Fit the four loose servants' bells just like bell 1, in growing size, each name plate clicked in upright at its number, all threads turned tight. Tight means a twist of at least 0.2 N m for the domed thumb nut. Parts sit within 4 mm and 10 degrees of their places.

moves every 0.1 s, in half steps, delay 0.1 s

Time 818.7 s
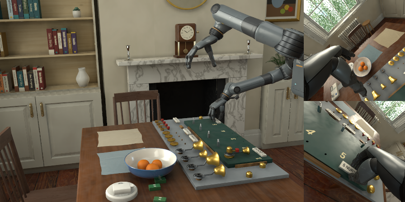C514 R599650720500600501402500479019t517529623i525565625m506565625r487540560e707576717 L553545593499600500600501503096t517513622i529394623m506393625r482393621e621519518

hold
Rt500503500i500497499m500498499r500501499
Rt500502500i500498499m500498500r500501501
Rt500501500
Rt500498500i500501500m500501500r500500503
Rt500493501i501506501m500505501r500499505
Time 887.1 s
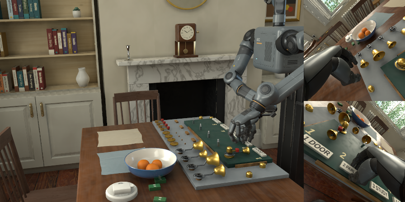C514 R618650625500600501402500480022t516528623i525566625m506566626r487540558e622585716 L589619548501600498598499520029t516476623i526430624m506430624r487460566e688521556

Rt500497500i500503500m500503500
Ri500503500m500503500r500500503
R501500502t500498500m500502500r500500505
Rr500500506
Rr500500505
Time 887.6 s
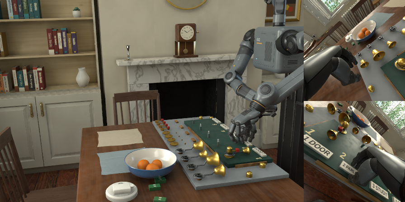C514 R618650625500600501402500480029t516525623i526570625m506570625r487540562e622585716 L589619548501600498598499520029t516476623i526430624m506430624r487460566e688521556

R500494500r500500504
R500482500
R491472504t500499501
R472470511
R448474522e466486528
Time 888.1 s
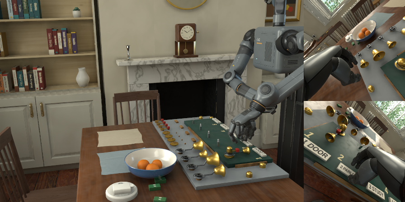C514 R617646625500600501402500480030t516524624i526570625m506570625r487540567e621585717 L589619548501600498598499520029t516476623i526430624m506430624r487460566e688521556

R422478533e457480540
R407482539e457480548
R403486542501500502500e461480547
R403490542e465478546
R403492540e468476544
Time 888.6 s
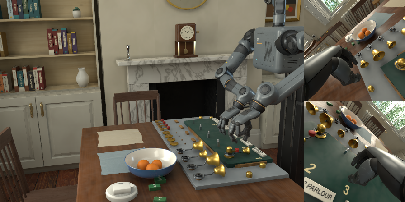C514 R594641635500600501402500480030t516523624i526570625m506570625r487540567e611580728 L589619549501600498598499520029t516476623i526430624m506430624r487460566e688521556

R403492540e471474541
R403492540e475474538
R401492542e478474535
R401492542499500502500e479474532
R405492541e480474528
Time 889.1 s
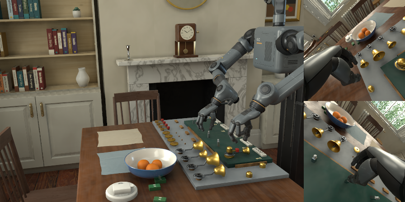C514 R566638646499600501402500480030t516523624i526570625m506570625r487540567e603573738 L589619548501600498598499520029t516476623i526430624m506430624r487460566e688521556

R403492542e481476522
R403492540e481476515
R403494540e484476510
R403500542e486480504
R405508539e488484495
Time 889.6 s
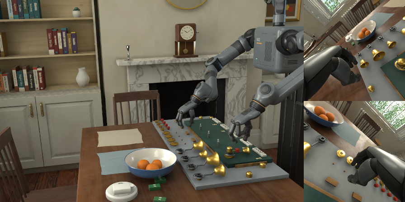C514 R540637657499600500402499480030t516523624i526570625m506570625r487540567e598566743 L589619548501600498598499520029t516476623i526430624m506430624r487460566e688521556

R411522538e492492484
R422542533499500502500e498502469
R444554523
R472552511
R493538504
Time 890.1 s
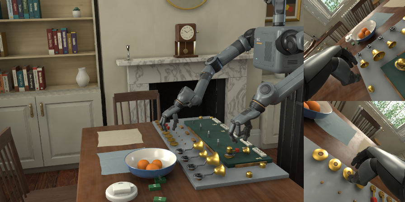C514 R519646665499600500402499480030t516524624i526570625m506570625r487540567e596565737 L589619548501600498598499520029t516476623i526430624m506430624r487460566e688521556

R501518502
hold
hold
hold
R502510499t501495500i500504500m500504500
R503518497501502502500t501490500i501510500m500510500
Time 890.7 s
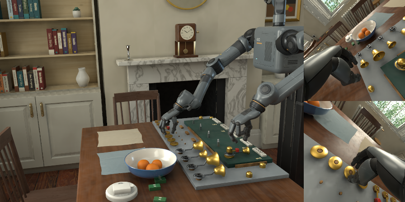C514 R518650666498600500402498480030t516524624i526570625m506570625r487540567e598567734 L589619549501600498598499520029t516476623i526430624m506430624r487460566e688521556

R503520497
R502518499
R500516500
R500512500
R501506502
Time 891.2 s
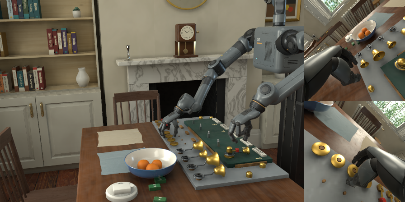C514 R519655665497600500402497480049t517514624i527580625m506580625r487540567e600569731 L589619548501600498598499520029t516476623i526430624m506430624r487460566e688521556

hold
Rt500499500
hold
Rt500504500i500497500m500497500
Rt500506500i500495500m500494500
Rt500505500
Rt500505500i500495500m500494500
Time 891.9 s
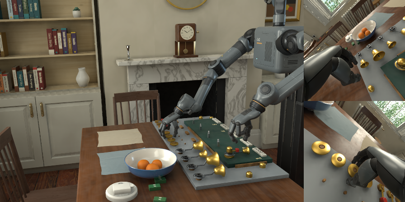C514 R519655666497600500402497480044t517516624i526577625m506577625r487540567e600569730 L589619548501600498598499520029t516476623i526430624m506430624r487460566e688521556

Rt500505500i500495500m500499500
Ri499495500m500500499
Rt500506499i500500499
Rt500507499i500501499
Rt500503500
Rt501505499i500496500m500498500
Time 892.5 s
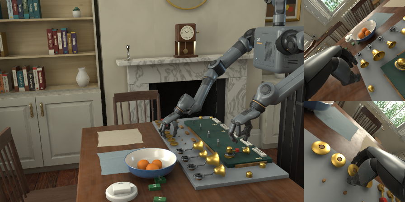C514 R519655665497600500402498480040t516519624i526575624m506576625r487540567e600569730 L589619548501600498598499520029t516476623i526430624m506430624r487460566e688521556

Rt501508499i499493500m500495499r500501498
Rt501511498i499492500m500494499r500500497
R500500500
R500490500t501511498m500495499r500500497
R502476501r500500497
R509460504r500500497
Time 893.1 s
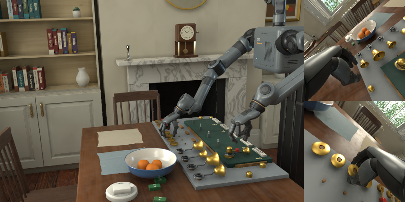C514 R519654665497600500402497480037t517521624i526573625m506575625r487540563e600569731 L589619548501600498598499520029t516476623i526430624m506430624r487460566e688521556

R523452508e485482554
R552452515r500500497e493484574
R579458525e504492588
R592468530499498498500
R597476530r500501498
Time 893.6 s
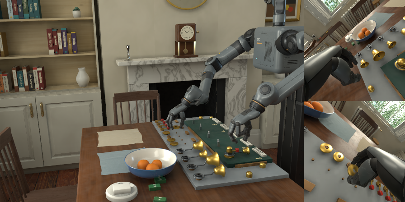C514 R532642670497600500402497480036t517521624i526573625m506575625r487540559e598566748 L589619548501600498598499519029t516476623i526430624m506430624r487460566e688521556

R599482530
R601486529e528500561
R598490528i500494498r500502499e527498555
R592496528e529504546
R570506521502498499500e525508531
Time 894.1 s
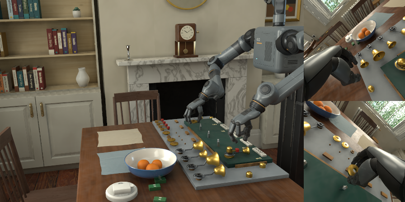C514 R559638678497600500402497480036t517521624i526572625m506575625r487542557e606567767 L589619548501600498598499520029t516476623i526430624m506430624r487460566e688521556

R545516513e519508516
R522514507e510506506
Re502502501
hold
hold
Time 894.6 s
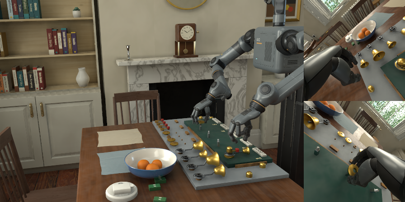C514 R567640680497600500402497479036t517521624i526572624m506575625r486543556e610568771 L589619548501600498598499520029t516476623i526430624m506430624r487460566e688521556

R499508498
R499516498
R499520498
R499520498
R500520500
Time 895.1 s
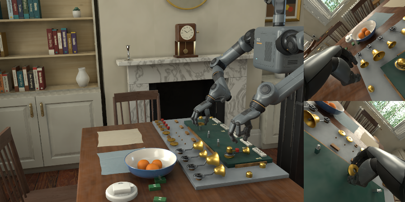C514 R567644680497600500402498479036t517521624i526572624m506575625r486543556e610570770 L589619548501600498598499520029t516476623i526430624m506430624r487460566e688521556

R501518502
R502518499
R500520500
R500518500
R500512500
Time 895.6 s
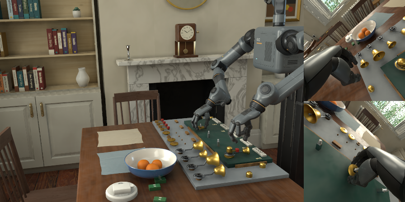C514 R567649680497600500402498479036t517521624i526572624m506575625r486543556e611572769 L589619548501600498598499520029t516476623i526430624m506430624r487460566e688521556

R500506500
hold
hold
hold
Rt501505499i500497500m500497499
Rt500501500i500500501m500499500
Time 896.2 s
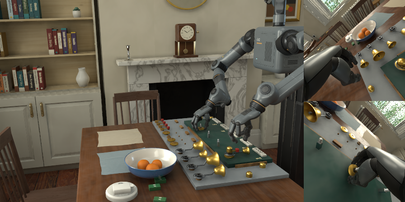C514 R567650680498600500402498479036t516521624i526572624m506575625r486543556e612573768 L589619548501600498598499520029t516476623i526430624m506430624r487460566e688521556

Rt500499500i500501500m500501500
Rt500498500i500501499m500502500
Rt500497500i500502499m500502500
Rt500496500i500503500m500503500
Rt500490500i501507500m500506500r500499504
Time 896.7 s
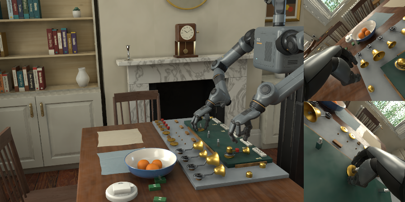C514 R567650680497600500402498479040t517519623i526575624m506577625r486543556e612573768 L589619548501600498598499520029t516476623i526430624m506430624r487460566e688521556

Rt500489500m500504500r500499505
Rt500490500i500505500r500499505
Rt500493500r500499505
Rr500499505
Rr500499504
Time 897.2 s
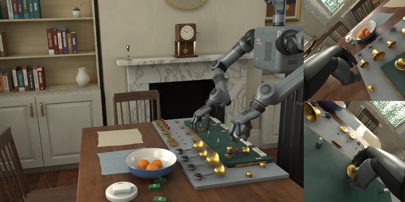C514 R567650680497600500402498479056t517509623i527582624m506582625r487541563e612573768 L589619548501600498598499520029t516476623i526430624m506430624r487460566e688521556

R502496499t501499500
R502486499e493490504
R498470501t500503500r500500501
R494458500t500504500
R477452500
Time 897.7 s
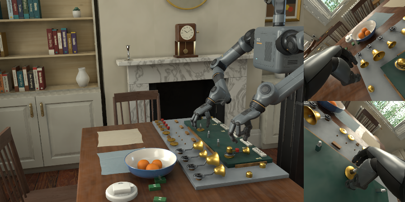C514 R567646680497600500402497479057t517508623i527582624m506582625r487540566e611571769 L589619548501600498598499520029t516476623i526430624m506430624r487460566e688521556

R451448501
R426458501e471470493
R409480501e469474483
R403500501e473484474
R405510500498502501500e475490467
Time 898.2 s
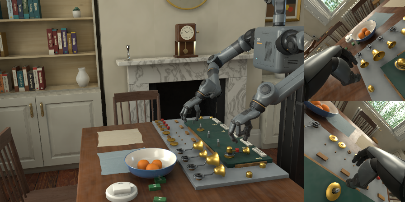C514 R549637680497600501402498479054t517511623i527582624m506582625r487540567e605564768 L589619548501600498598499520029t516476623i526430624m506430624r487460566e688521556

R407516501
R405522502
R409530501500500500500
R416536501
R434538501
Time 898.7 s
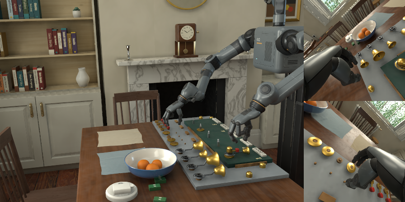C514 R524643680498600500402498480054t517511623i527582624m506582625r487540567e599563756 L589618549501600498598499520029t516476623i526430624m506430624r487460566e688521556

R461538500
R484530500
R496514501
hold
hold
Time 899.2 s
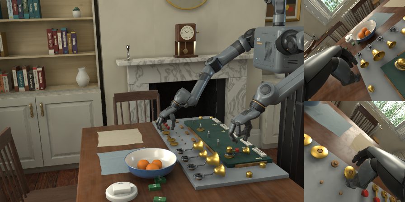C514 R516650680498600500402498480054t517511623i527582624m506582625r487540567e598566746 L589619548501600498598499520029t516476623i526430624m506430624r487460566e688521556

hold
R500510500t500503500i500499500m500499499
R499520498t500507500i500497500m500497499r500500498e501504487
R501522498t500502500i500499500m500499500r500500499e503506487
R500518500r500500501e503506489
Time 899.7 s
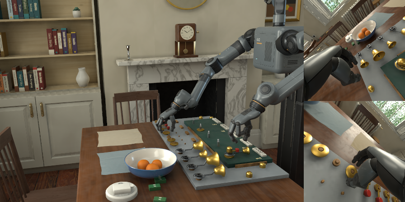C514 R516652680498600500402498480049t517515623i527580624m506580624r487540566e598567744 L589619548501600498598499520029t516476623i526430624m506430624r487460566e688521556

R501516502498502501500r500500501
R500510500
R500506500
R500502500t500499500
hold
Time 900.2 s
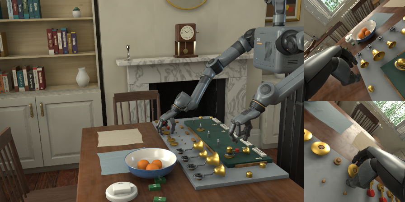C514 R516655680498600499402497481050t517513623i527581624m506580625r487540567e599568742 L589619549501600498598499520029t516476623i526430624m506430624r487460566e688521556

hold
Rt500505500i500495500m500495500
hold
Rm500495500
Rt500505500i500496500m500495500
Ri500496500m500499500
Ri500496500
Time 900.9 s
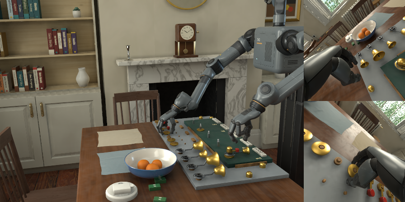C514 R516655680498600499402498481043t517515624i526575624m506575625r487540567e599568742 L589619548501600498598499520029t516476623i526430624m506430624r487460566e688521556

Rt500505500i500496500m500501500
Ri500501500
Rt500506500
hold
Rt501506500
Rt501506500
hold
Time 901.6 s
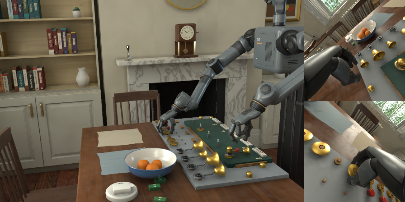C514 R516655680498600499402498481040t516519624i526575624m506577625r487540567e599568742 L589618548501600498598499520029t516476623i526430624m506430624r487460566e688521556

Rt500507499
Rt500507499
Rt500503499
Rt501506499i500498500m500497499r500500499
Rt501510499i500496500m500495499r500500497
Rt501513498i500495500m500494499
Rm500495499r500500497
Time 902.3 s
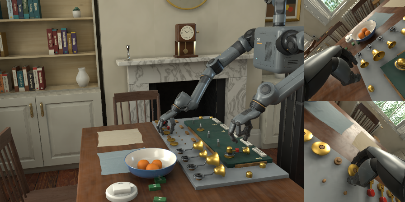C514 R516655680498600499402498481038t516520624i526573625m506575625r487541565e599568742 L589618549501600498598499520029t516476623i526430624m506430624r487460566e688521556

R498496501t501513498i500495499m500494499r500500497
R498484501r500500497
R506470507t501510498i500496499r500500497
R521460515t501508498i500497499m500495498r500500497
R544458532t501509498i500496499
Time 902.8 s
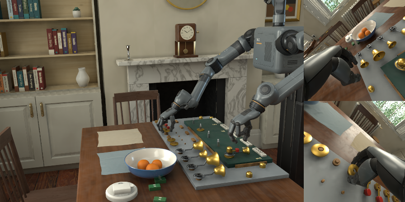C514 R517651681498600499402497481036t516521624i526573625m506576625r487541560e598567746 L589619548501600498598499520029t516476623i526430624m506430624r487460566e688521556

R568462548t501510498m500494498r500501498e517480597
R581468557500498500500t501511498r500501498e527478603
R586474560t501512498i500495500e537480596
R588478562r500501499e544480588
R588480562r500501499e546474583
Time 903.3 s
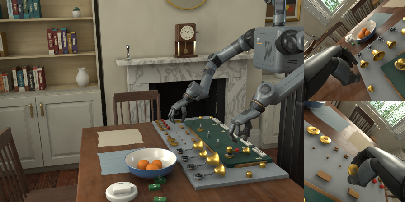C514 R537642695497600499402497480036t516521624i526573625m506576624r487542557e604562770 L589618549501600498598499519029t516476623i526430624m506430624r487460566e688521556

R588484562i500495499
R586488560
R573496551
R553508538
R530514521499498498500
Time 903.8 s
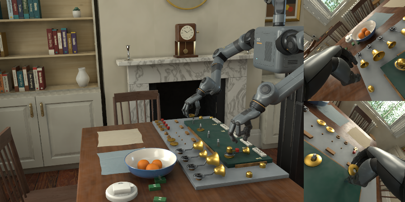C514 R559639710497600499402497480036t516521624i526573625m506576624r486542557e618556790 L589618549501600498598499519029t516476623i526430624m506430624r487460566e688521556

hold
hold
R500500500
hold
R502504499
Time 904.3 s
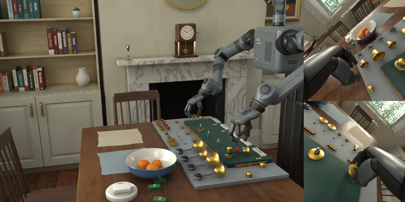C514 R561640712498600499402497479036t516521624i526573625m506576624r486542557e621555792 L589619548501600498598499520029t516476623i526430624m506430624r487460566e688521556

R499512498
R499518498e494506493
R500520500
R500518500
R502518499
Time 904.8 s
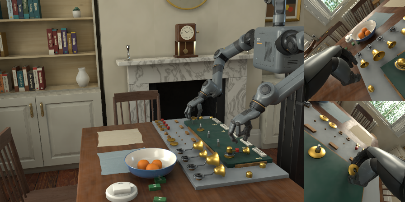C514 R561644712498600499402498479036t516521624i526573625m506576624r486542557e620557791 L589619548501600498598499520029t516476623i526430624m506430624r487460566e688521556

R502518499
R500520500
R500518500
R500516500
R500510500
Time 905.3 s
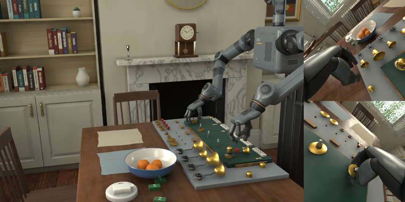C514 R561650712498600499402498479036t516521624i526573625m506576624r486542557e621560790 L589619548501600498598499520029t516476623i526430624m506430624r487460566e688521556

hold
R501502502
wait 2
Rt501506499i500497499m500497499 Lt500507500i501494500m500493500
Rt499500500i500499500m500499500 Lt500511500i501490500m500489500
Rt500499500i500501500m500501500
